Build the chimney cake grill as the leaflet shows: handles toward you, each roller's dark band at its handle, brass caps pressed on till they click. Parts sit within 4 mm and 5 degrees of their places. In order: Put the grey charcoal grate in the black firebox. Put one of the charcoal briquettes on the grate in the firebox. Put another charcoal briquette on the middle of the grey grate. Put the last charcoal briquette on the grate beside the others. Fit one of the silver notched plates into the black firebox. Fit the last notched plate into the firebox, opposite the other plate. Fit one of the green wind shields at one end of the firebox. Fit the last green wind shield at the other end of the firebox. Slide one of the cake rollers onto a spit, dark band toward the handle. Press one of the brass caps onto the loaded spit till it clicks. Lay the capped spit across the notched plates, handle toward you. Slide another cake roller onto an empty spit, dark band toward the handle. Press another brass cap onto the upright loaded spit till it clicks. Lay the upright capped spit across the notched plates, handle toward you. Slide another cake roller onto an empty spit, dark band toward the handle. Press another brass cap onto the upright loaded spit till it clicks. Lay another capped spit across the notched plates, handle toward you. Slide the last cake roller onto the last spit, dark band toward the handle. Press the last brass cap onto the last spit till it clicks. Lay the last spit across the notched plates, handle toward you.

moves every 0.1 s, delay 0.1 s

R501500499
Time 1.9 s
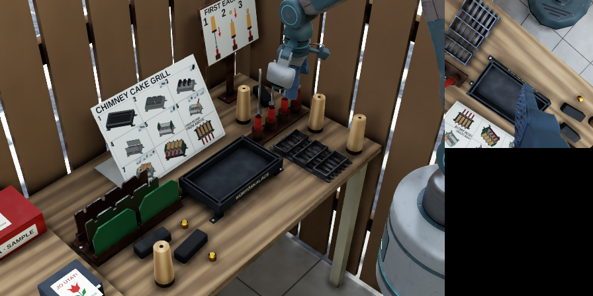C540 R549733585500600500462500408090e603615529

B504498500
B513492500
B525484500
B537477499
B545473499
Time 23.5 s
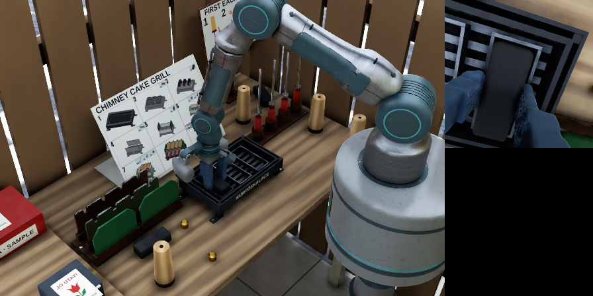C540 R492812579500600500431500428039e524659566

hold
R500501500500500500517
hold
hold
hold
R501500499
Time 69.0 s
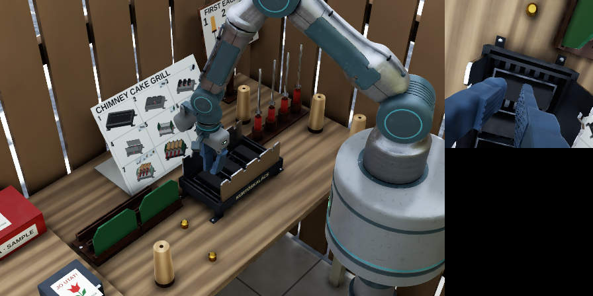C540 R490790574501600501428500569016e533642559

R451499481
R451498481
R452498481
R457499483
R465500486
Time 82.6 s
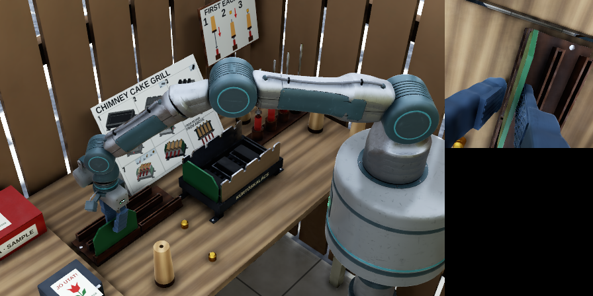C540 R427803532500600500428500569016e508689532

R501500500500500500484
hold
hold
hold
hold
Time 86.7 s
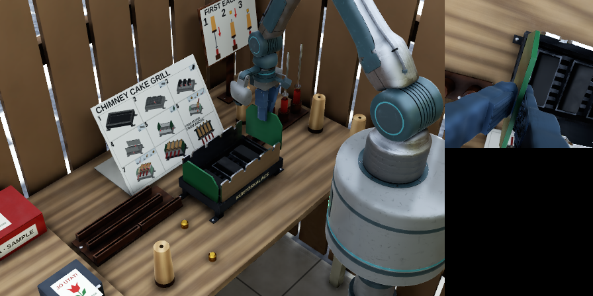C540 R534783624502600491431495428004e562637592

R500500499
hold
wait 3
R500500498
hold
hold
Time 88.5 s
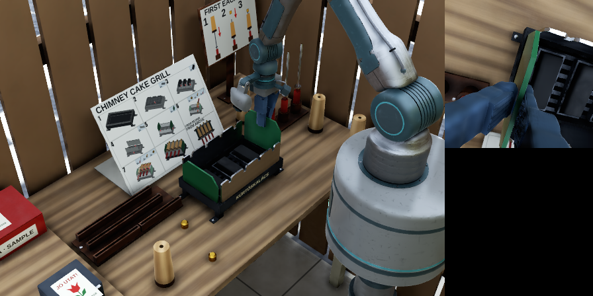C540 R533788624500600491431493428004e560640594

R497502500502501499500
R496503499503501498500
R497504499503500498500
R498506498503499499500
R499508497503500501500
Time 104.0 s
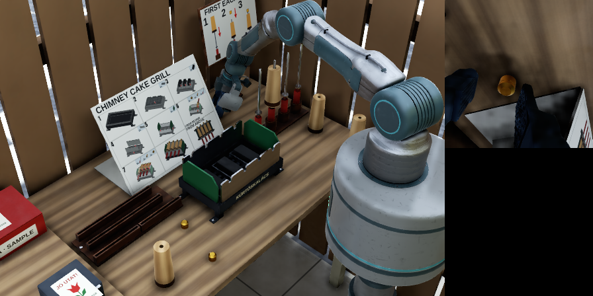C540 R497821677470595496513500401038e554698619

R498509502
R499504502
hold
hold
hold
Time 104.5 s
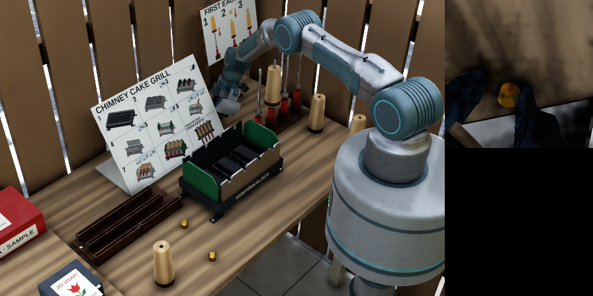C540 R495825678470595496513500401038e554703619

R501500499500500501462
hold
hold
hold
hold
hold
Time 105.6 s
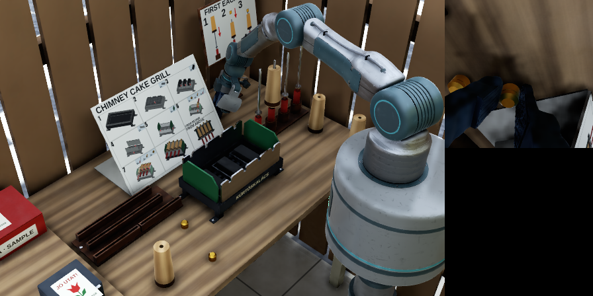C540 R497818679469595496513500401020e555696619

R508476497
R508475495
R509471494500501499500
R512465493500505499500
R515458492499510498500
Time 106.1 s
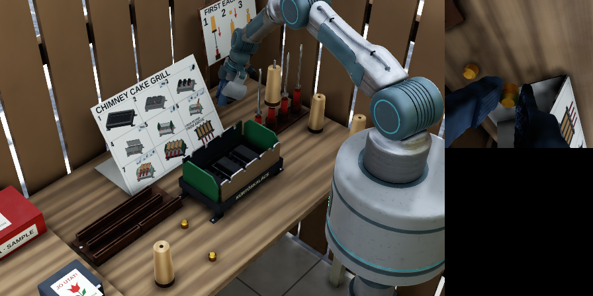C540 R501805677470595497512501401020e557683618

R518453491499514498500
R519452491499515498500
R520454491500515498500
R521455491500516498500
R523455490499516499500
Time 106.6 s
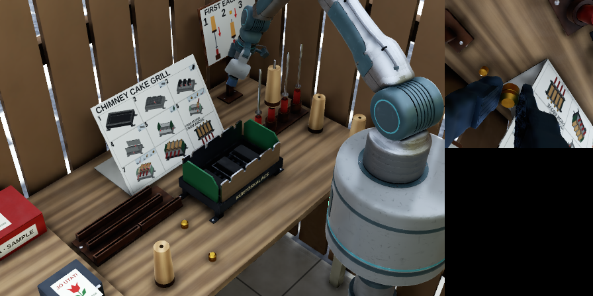C540 R510781673472596504486500401020e563657610

R525456490499516499500
R528457490500516499500
R531458490500517500500
R533459489500517500500
R535462489500517500500
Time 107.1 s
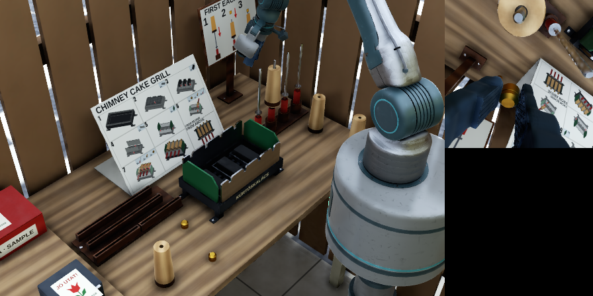C540 R527756667475596513453500412020e576631595

R535462490501516500500
R534461491501516501500
R528464492500514501500
R519470495500511500500
R509486498500508500500
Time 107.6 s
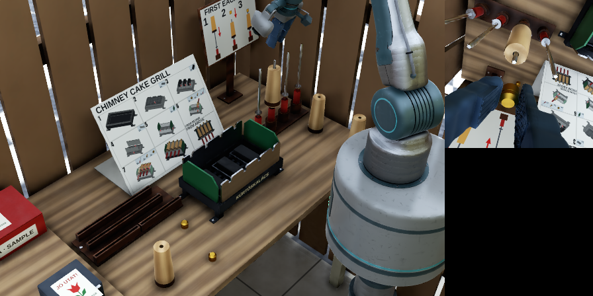C540 R542736663478595521432500427020e587618580

R502506499500506500500
R500521499500504500500
R500526499501503500500
R501520499
R500509499
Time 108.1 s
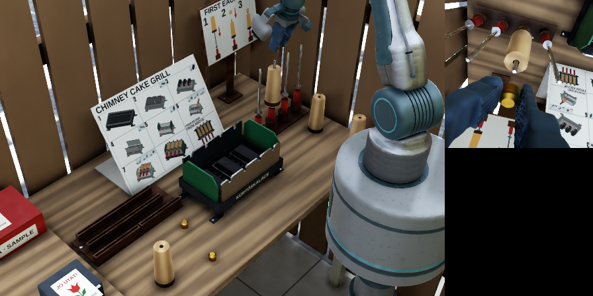C540 R542744663480595523427500432020e585619583

hold
hold
hold
R501509499
R501518499499500500500
R501521499
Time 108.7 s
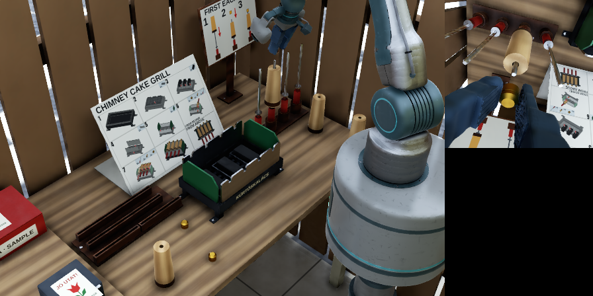C540 R542746663480595523427501432020e585621584

R501517499
R501514498
R501511498
R501510499
R500510499
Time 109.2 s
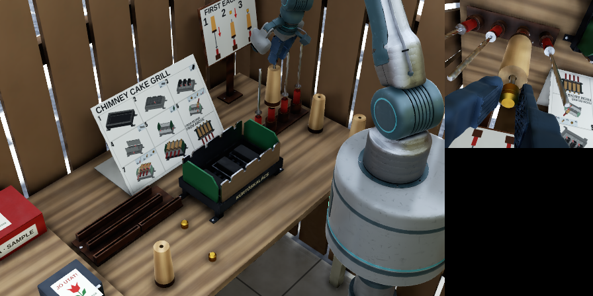C540 R542755663480595522427500432020e582624589

R500510500
R500512499
R500513499499500500500
R500512498
R501508497
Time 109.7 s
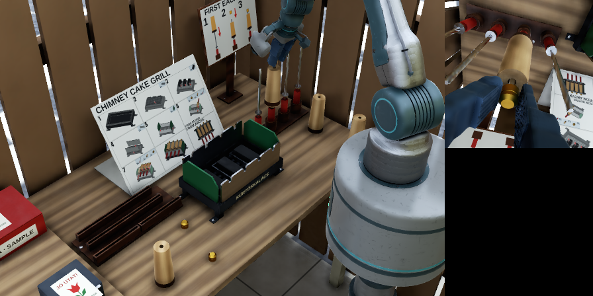C540 R542757664479595523426500432020e582626591

R502504497
R502500497
R502496498
R501492498
R501490499
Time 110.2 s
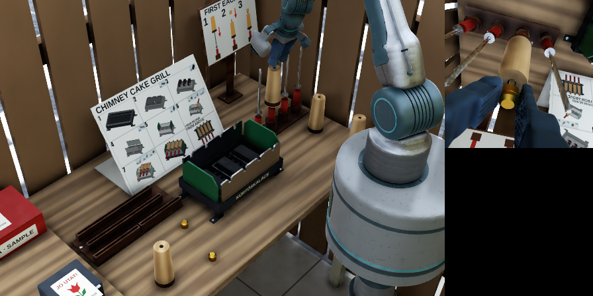C540 R542756663479595522426499432020e582625590

R501493498
hold
hold
R500498499
hold
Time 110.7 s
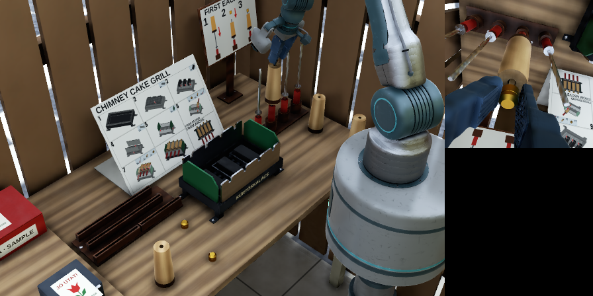C540 R542754663479595522426499432020e583624589

R501499499
hold
R501503498
R501508498
R501509499
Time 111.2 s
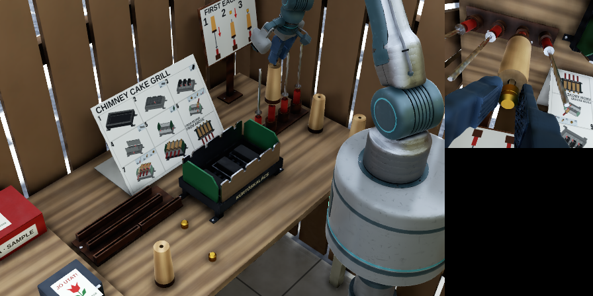C540 R542755663479595522426499432020e583624589

R501505499
hold
hold
R500501499500500500516
hold
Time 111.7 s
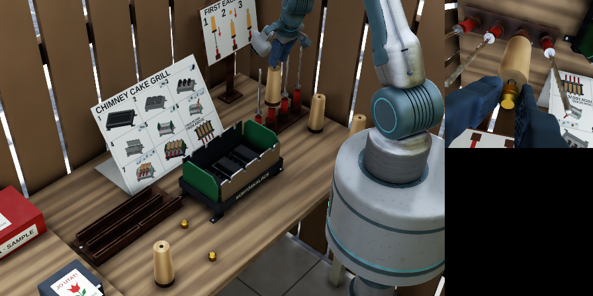C540 R542757663479595522426499432020e582625590

hold
R501500498
R501500498
hold
R500498498
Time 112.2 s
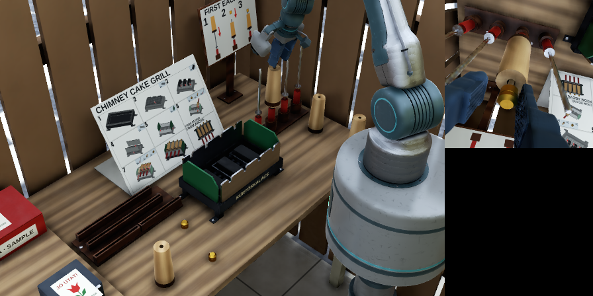C540 R542757663479595522427499432036e582625590

R499493497
R498488497
R499485498
R503492495500499499500
R507505489501498498500
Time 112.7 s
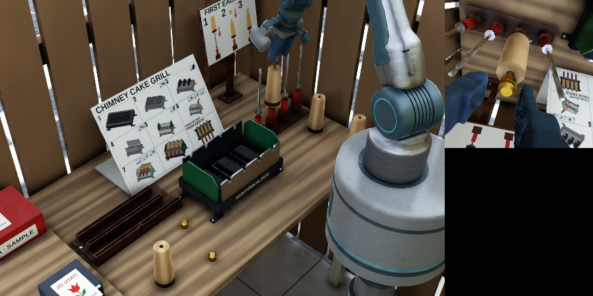C540 R541751662479595522427499432036e583623588

R513514485505497497500
R519516485511496496500
R522518487515494497500
R519524491516492499500
R517531495516491501500
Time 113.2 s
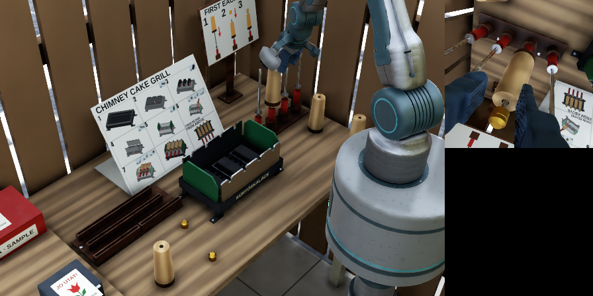C540 R550761655482591538434517427036e583622586

R513536495515490505500
R509538494513491509500
R506537494510493512500
R504535495508494515500
R503533495507496518500
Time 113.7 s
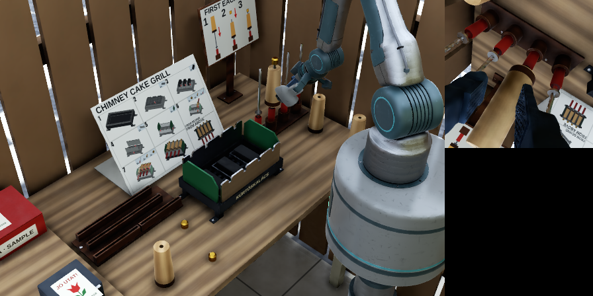C540 R555780653461576552442523422036e584638605

R502530496505497519500
R501527497504498519500
R500524498504499519500
R499522499504500518500
R499520500505500518500
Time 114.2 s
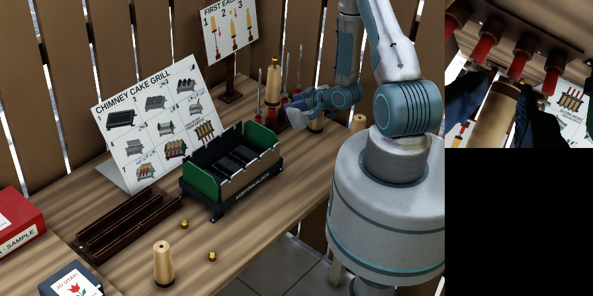C540 R555793652439556556439511422036e591660623

R498520500505500518500
R496519501506499518500
R493519503507498517500
R490517506506498514500
R486513509505498509500
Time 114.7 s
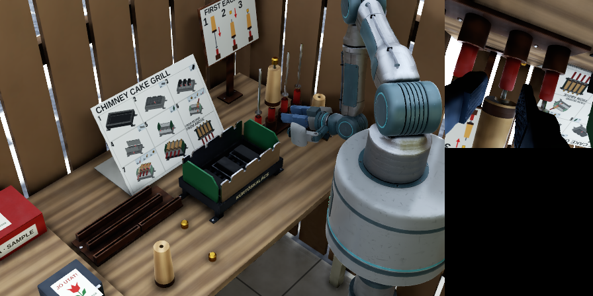C540 R552803653424529559438499421036e599690633

R487507508504499504500
R493503503
hold
hold
R496502504
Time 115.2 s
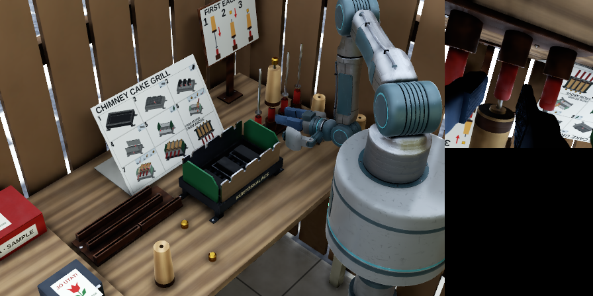C540 R548806656422522559439499420036e596699634

R489504509
R483505513500499499500
R481506514
R484505512
R488504509
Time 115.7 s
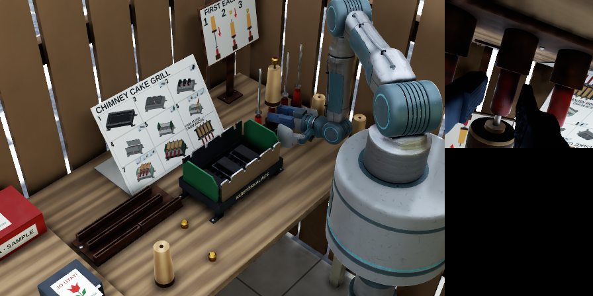C540 R540808662422522558440499420036e590700633

R494502507
R497502505
R500501503
hold
R501500499
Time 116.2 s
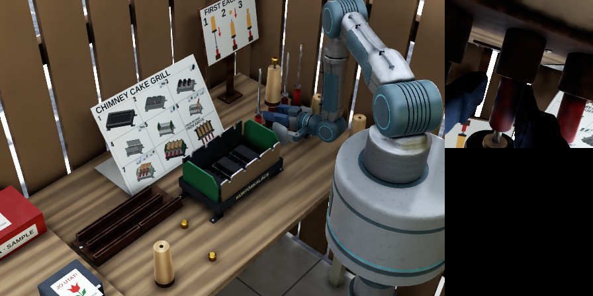C540 R538809666422523558440499420036e587700632

hold
R501500499500500500464
hold
hold
hold
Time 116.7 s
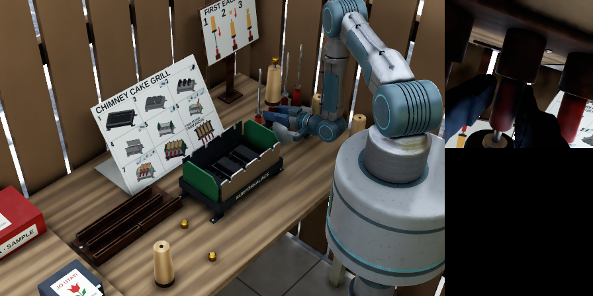C540 R538809666422523558440499420022e587700632

R500499499
R500491499
R500481499
R501469499
R501461497500500500500
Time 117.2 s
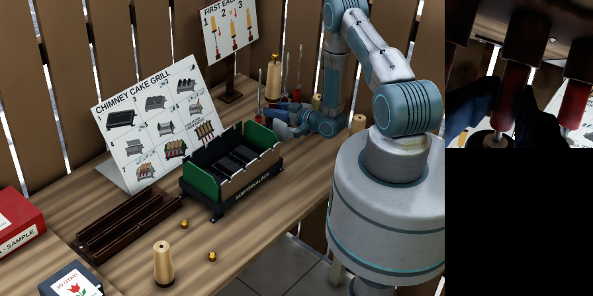C540 R538804666422523558440499420021e587697632

R502457492498499501500
R503458484495496502500
R505466474490493503500
R507474465487491503500
R508482460485490503500
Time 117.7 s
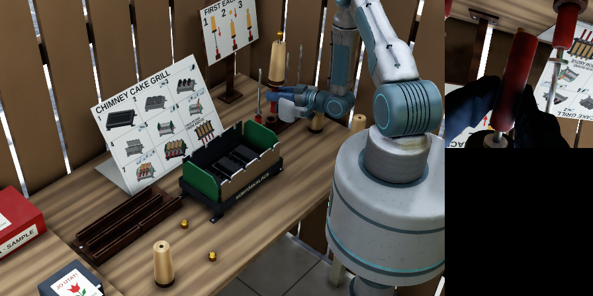C540 R539784657418527550445488417021e591674628

R507487459484490503500
R508491459484490503500
R508494457484489502500
R509496456485489501500
R508496456485489500500
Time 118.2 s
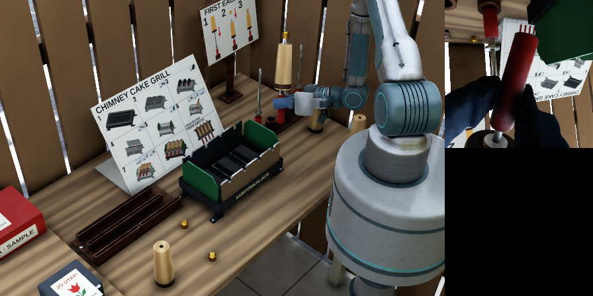C540 R543778634409535523463459417021e602661625

R507497456485489500500
R505498456484489499500
R500499456485489498500
R494500456485489497500
R488502457486489497500
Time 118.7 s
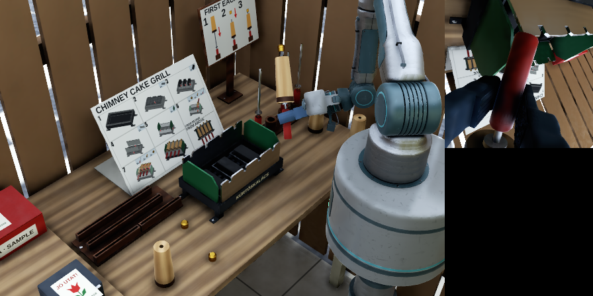C540 R544776613408539498475438425021e604657623

R484502459486488497500
R480503460486488496500
R479503462486489495500
R479504463487489495500
R479504463488489494500
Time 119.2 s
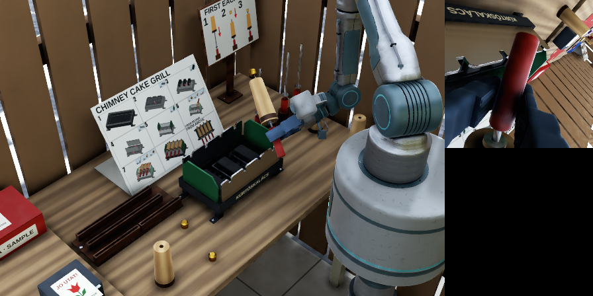C540 R533778590416541465484419443022e586657620

R478504463488489494500
R478503463488489494500
R478503464489489493500
R478503463489489493500
R477503463490489493500
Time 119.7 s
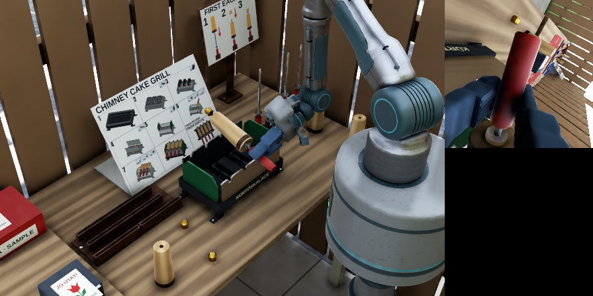C540 R520780571433541439481410461021e564659612

R477504464492490494500
R479504469495493496500
R483504475497497499500
R490504484
R495505492501500501500
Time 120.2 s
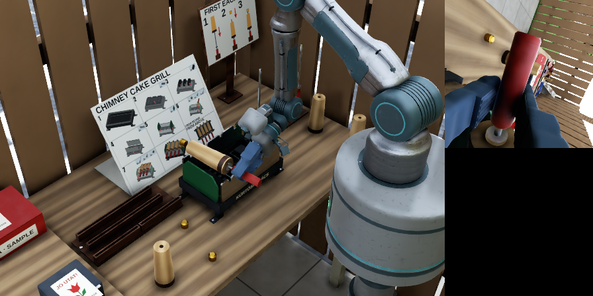C540 R511782557444539427478408468021e549662603

R499504498
hold
R501500500501501502500
hold
hold
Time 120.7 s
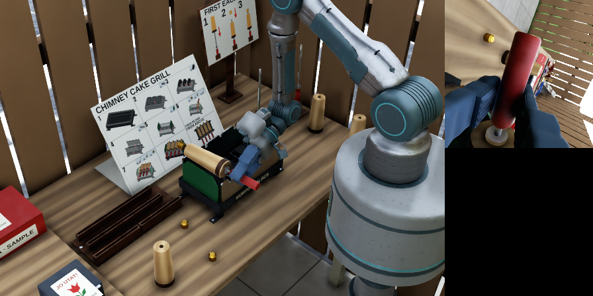C540 R510783556443539428478408468021e547664602

R500504500501503501500
R500509500501506501500
R500512500501507500500
R501513501502506499500
R501514500504503497500
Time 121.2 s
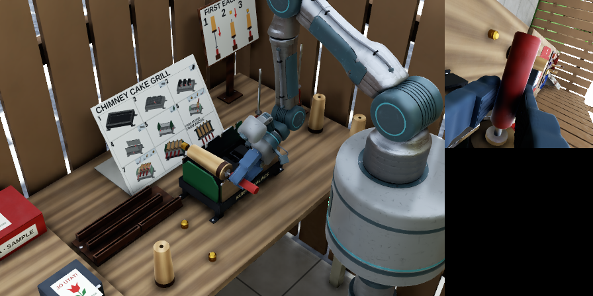C540 R509787556438540433474408470021e546667604

R501515499505501497500
R500514499506500497500
R501511499505500497500
R501506500
hold
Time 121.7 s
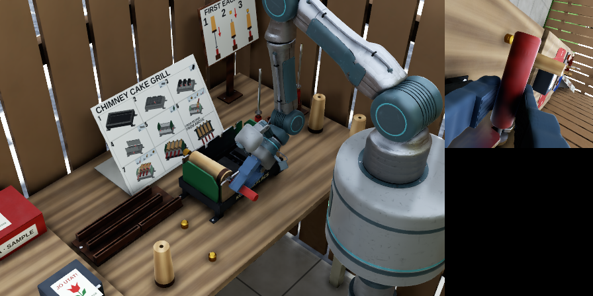C540 R509794556439548437467412465021e544669602

hold
hold
R501500499500500500538
hold
hold
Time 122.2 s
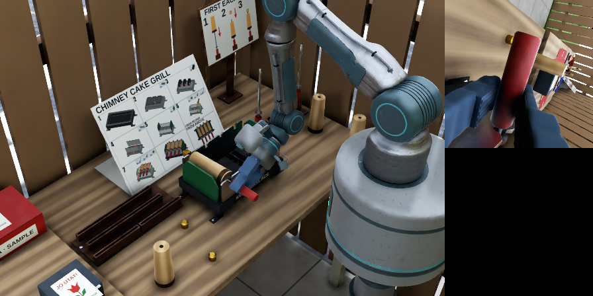C540 R510794556440548436467412465024e544669602

hold
hold
hold
R502499501
R506494504
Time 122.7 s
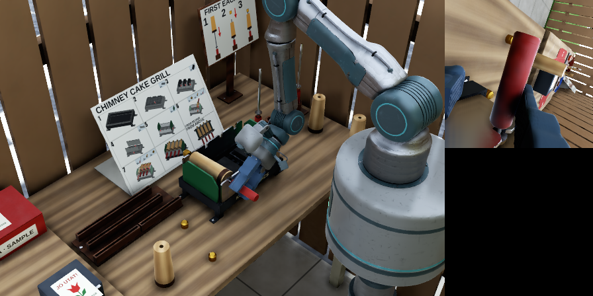C540 R510794556440548437467412465059e544668602

R511490508
R516488512
R521486516
R527482522
R532479527500501500500
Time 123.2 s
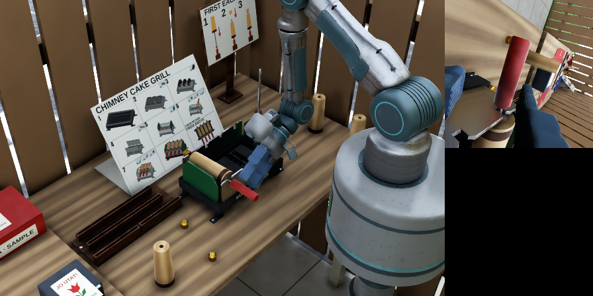C540 R517787563439548437467412465059e552663606

R534478530501503500500
R532481530503506499500
R527485528508509499500
R521490525512510499500
R516494522515509498500
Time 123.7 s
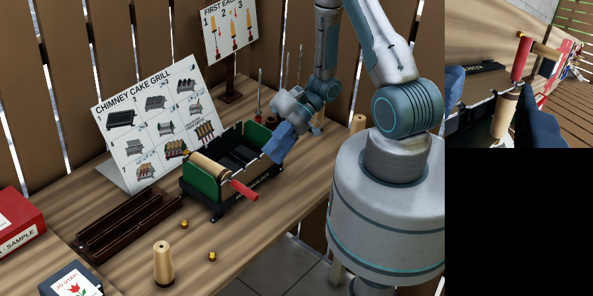C540 R535777580433555451462417460059e578647611

R514498522517507496500
R513500522517505495500
R511504522517502495500
R508510522517500494500
R506515522517498492500
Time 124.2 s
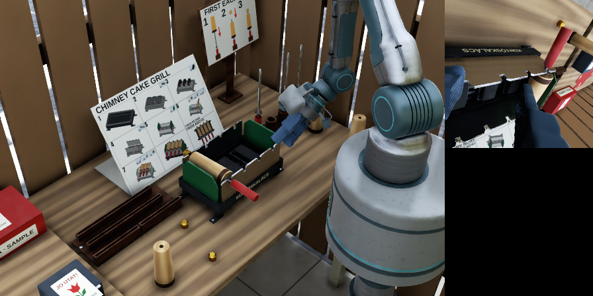C540 R540777591434570473453434442059e584638605

R506518522516497491500
R509517523516497490500
R514513523515497489500
R519508523514498488500
R523504524514498488500
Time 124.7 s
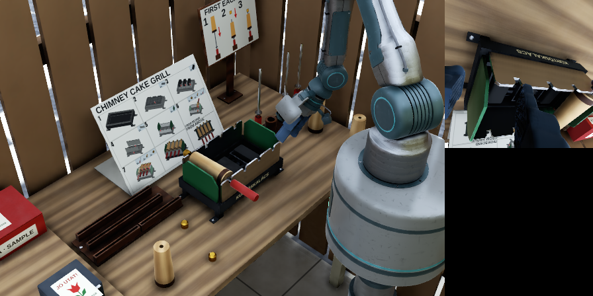C540 R546785603449586492447462424059e581636602

R525502523513498487500
R527500524512498485500
R528498526511498484500
R529496529510498484500
R530495532507498483500
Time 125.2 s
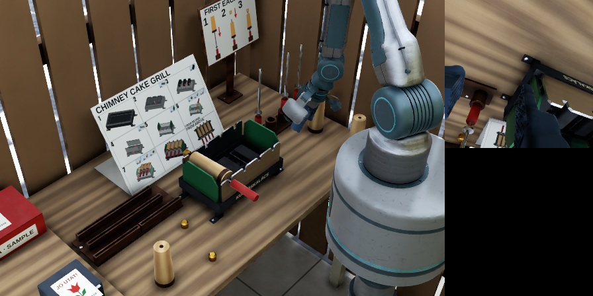C540 R560785617473596510445493417059e582630597

R532495537505499482500
R528495536503500484500
R518497526501500490500
R509498517499500495500
R506498514498501497500
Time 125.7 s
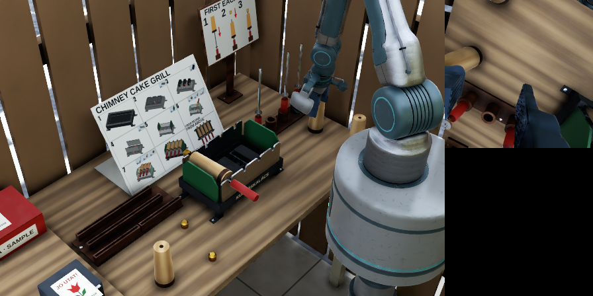C540 R573783633497599515447512416059e585629597

R506498515497501497500
R507499515498500497500
R508500514499500496500
R509501524497501497500
R509502539493502498500
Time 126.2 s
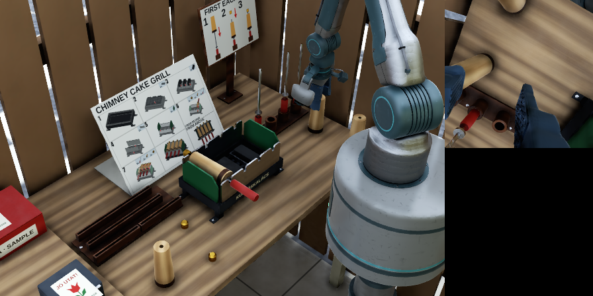C540 R576783640503599511447511416059e586631599

R508503544493502500500
R505504541497502501500
R502507527500501501500
R501509513
R501508503
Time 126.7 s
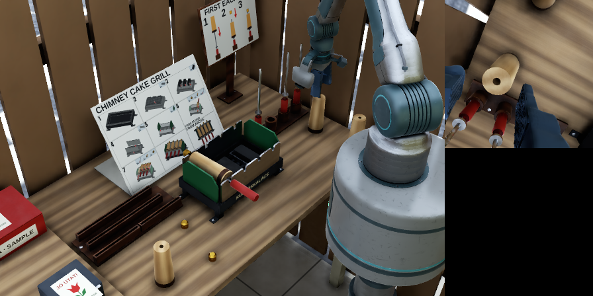C540 R579785660503600503444504417059e589640609

hold
R500501499
hold
hold
R501506499
R501514499
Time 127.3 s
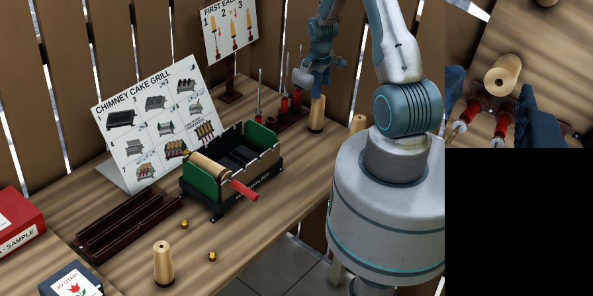C540 R579787660503600504444505417059e589641610

R500523499500501501500
R500528499
R501527499
R501522499
R502514501
